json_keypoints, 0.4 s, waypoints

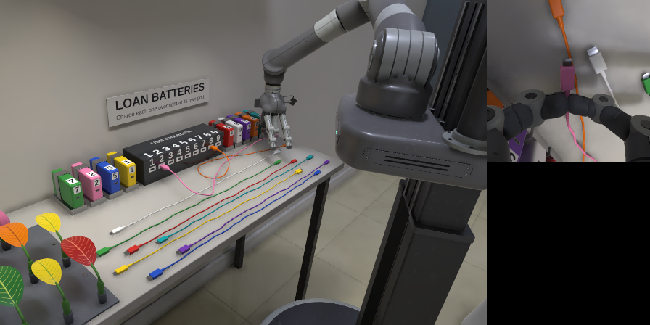R 373 -464 51, -3 6 -100, -51 86 7, 0, tips 0 -12 158, 30 120 161, 0 7 161, -30 120 161. Base. Camera 223 848 608, 16 -88 -46, -97 -22 8
{"arm": {"points": [376.9, -470.9, 170.7, 378.1, -472.4, 50.3, 367.9, -455.3, 51.6], "thumb": [0.0, -11.8, 158.1], "index": [30.3, 119.7, 161.0], "middle": [0.0, 6.9, 160.5], "ring": [-30.3, 119.7, 160.9]}, "base": [0.0, 0.0, 0.000]}

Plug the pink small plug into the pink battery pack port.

{"arm": {"points": [366.9, -465.8, 206.8, 367.9, -466.9, 86.4, 357.7, -449.7, 87.9], "thumb": [0.0, 11.7, 140.3], "index": [30.3, 106.8, 169.5], "middle": [0.0, -28.1, 129.6], "ring": [-30.3, 106.9, 169.4]}, "base": [-0.1, 0.0, 0.000]}
